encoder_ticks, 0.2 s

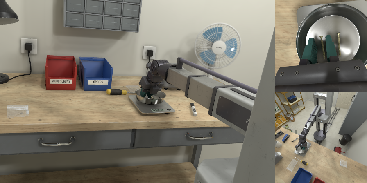R joints -13 117 117 -1 -60 2, 760 155 56, 50 10 -86, 19 -98 0, 22. Torso joints 644. Base. Camera -409 556 498, 90 -28 -33, -25 -96 11
1905,117,117,2037,1369,2072,22,644,0,0,2048

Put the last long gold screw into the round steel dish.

1905,117,117,2037,1369,2071,22,670,0,0,2048
